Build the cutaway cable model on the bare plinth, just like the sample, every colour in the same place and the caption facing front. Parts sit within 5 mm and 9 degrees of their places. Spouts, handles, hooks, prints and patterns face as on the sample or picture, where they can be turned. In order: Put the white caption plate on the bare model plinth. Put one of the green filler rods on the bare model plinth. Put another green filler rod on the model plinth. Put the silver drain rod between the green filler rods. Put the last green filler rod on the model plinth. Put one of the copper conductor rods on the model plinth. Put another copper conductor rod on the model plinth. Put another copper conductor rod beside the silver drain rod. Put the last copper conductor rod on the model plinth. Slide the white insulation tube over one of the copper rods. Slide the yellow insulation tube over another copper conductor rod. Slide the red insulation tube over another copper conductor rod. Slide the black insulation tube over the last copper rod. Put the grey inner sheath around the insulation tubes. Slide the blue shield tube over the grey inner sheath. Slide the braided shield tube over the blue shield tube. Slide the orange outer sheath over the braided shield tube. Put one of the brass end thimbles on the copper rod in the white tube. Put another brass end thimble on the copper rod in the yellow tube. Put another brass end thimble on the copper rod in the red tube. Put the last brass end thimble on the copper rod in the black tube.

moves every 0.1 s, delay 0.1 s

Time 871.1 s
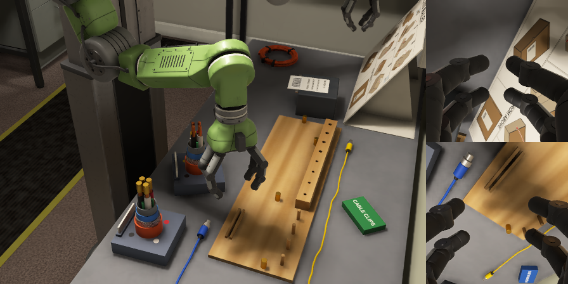C537 R512668440505599487594500533060t519462647i518538647m482538647r482462646e446622490 L611659612500600500600500502015t518516647i518485647m482485647r482515647e542618586

R506508482502516500500
R506508483503517500500
R506508482503517500500
R506508482502516500500
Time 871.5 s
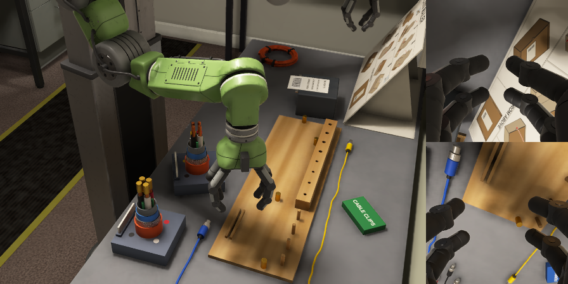C537 R515671432501600491600500510060t519462647i518538647m482538647r482462646e454621485 L611659612500600500600500502015t518516647i518485647m482485647r482515647e542618586

R506509482502516500500
R506508483502516499500
R506508483502516499500
R506508483501516499500
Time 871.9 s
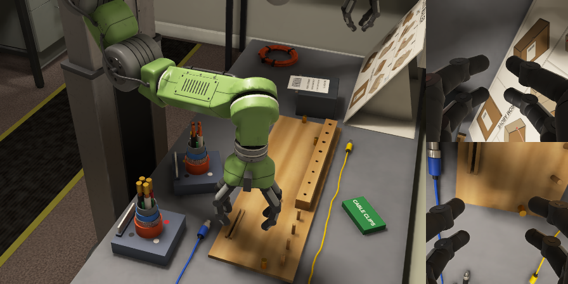C537 R518676424499600495599500483060t519462647i518538647m482538647r482462646e460620478 L611659612500600500600500502015t518516647i518485647m482485647r482515647e542618587

R506508484501516499500
R506508484501516499500
R506508484501516499500
R505509485501516499500
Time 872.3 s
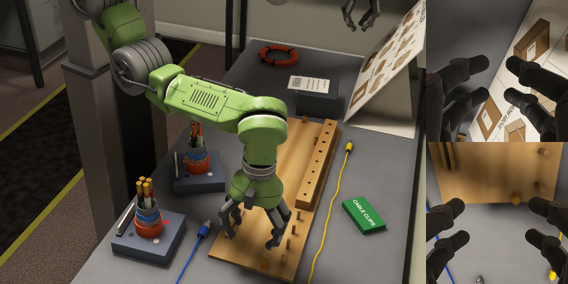C537 R521680417499600498592500460060t519462647i518538647m482538647r482462646e465619473 L611659612500600500600500502015t518516647i518485647m482485647r482515647e542618587

R505510486501514499500
R504513488501511499500
R503515491500509499500
R501514495500506499500
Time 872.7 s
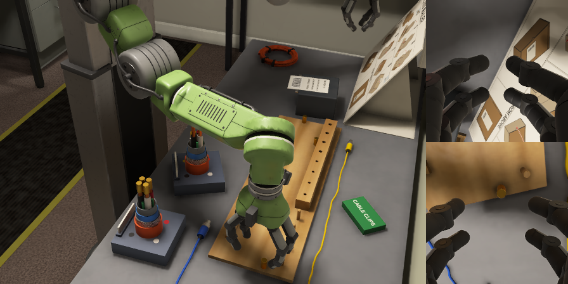C537 R524685412499600500582501443060t519462647i518538647m482538647r482462646e469617467 L611659612500600500600500502015t518516647i518485647m482485647r482515647e542618587

R499510498
R499504499
R498502501
hold
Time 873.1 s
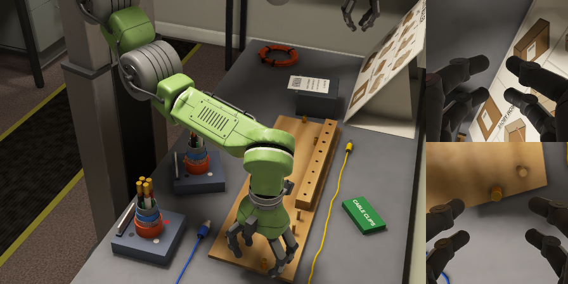C537 R524688411500600500580500440060t519462647i518538647m482538647r482462646e470618466 L611659612500600500600500502015t518516647i518485647m482485647r482515647e542618587

R499500500
hold
R499502500t500506500i500494500m500494500r500505500
R498506500t500511500i500489500m500489500r500511500
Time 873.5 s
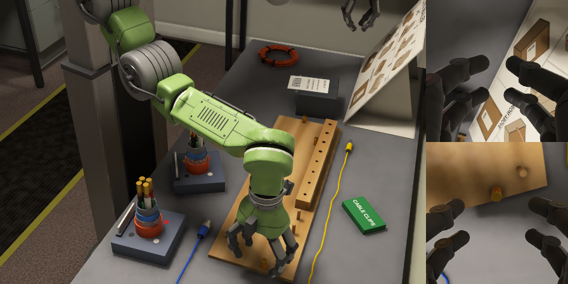C537 R524688411500600499580500440060t519462647i518538647m482538647r482462646e470618466 L611659612500600500600500502015t518516647i518485647m482485647r482515647e542618587

R498511500t500512500i500488500m500488500r500512500
R499513499t500512500i500488500m500488500r500512500
R499513500t500502500i500497500m500497500r500502500
R499509500t500505499i500492498m500492498r500507498
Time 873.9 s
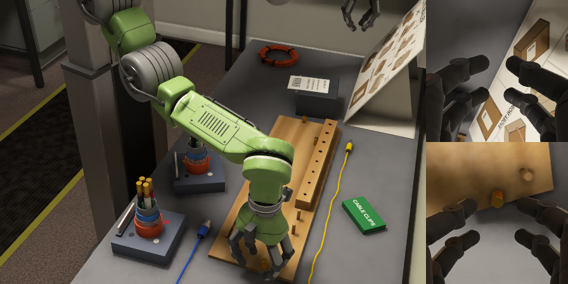C537 R524693411500600500580500440033t519476647i518525647m482525647r482475647e470618466 L611659612500600500600500502015t518516647i518485647m482485647r482515647e542618587

R498506500t500504500i500496500m500496500r500504500
Rt500503499i500496499m500496499r500503499
R499500500t500504499i500495499m500494499r500505499
Rt500499500i500501500m500501500r500499500
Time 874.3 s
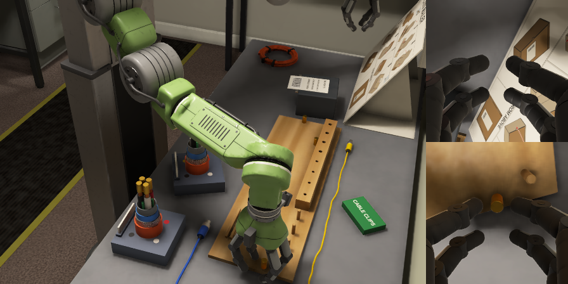C537 R524696411500600500580500440025t519479646i518521646m482520646r482479646e471618465 L611659612500600500600500502015t518516647i518485647m482485647r482515647e542618587

Rt500503499i500496499m500496499r500504499
Rt500500501i500501501m500502501r500499501
Rt500501500i500498500m500498500r500502500
R499499500t500502500i500496499m500495499r500504500
Rt500499501i500501501m500501501r500500501
Rt500499501m500503501
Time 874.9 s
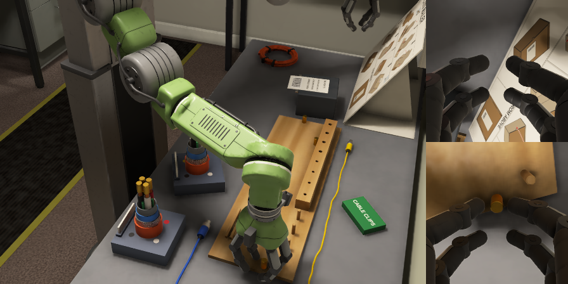C537 R524696411500600499580500440019t519482646i518517645m482516645r482482645e471618465 L611659612500600500600500502015t518516647i518485647m482485647r482515647e542618587

hold
hold
Rt500506500i500495500m500495500r500505500
Rm500495500r500505500
Rt500506500i500494500m500495500r500505500
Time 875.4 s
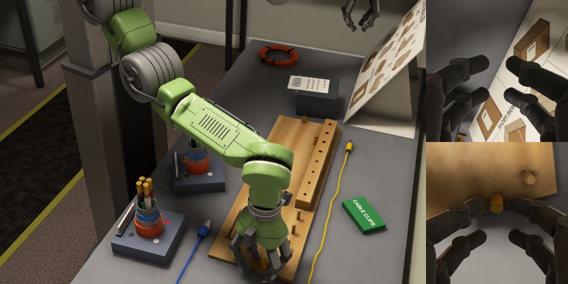C537 R524696411500600499580500440023t519480647i518519647m482520647r482481647e471618465 L611659612500600500600500502015t518516647i518485647m482485647r482515647e542618587

Rt500506500i500495500m500495500r500505500
Rt500505500i500495500m500495500r500505500
Rt500501500i500497500m500495500r500505500
Ri500499499m500495500r500505500
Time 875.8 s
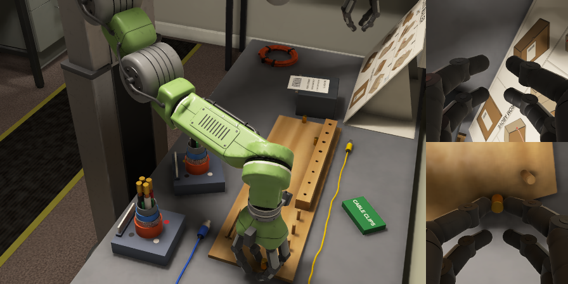C537 R524696411500600499580500440009t519488647i518514647m482513647r482488647e471618465 L611659612500600500600500502015t518516647i518485647m482485647r482515647e542618587

Rm500495500r500505500
Rm500495500r500505500
Rt500504499i500495499m500497499r500503499
Rt500505498i500493498m500496498r500504498
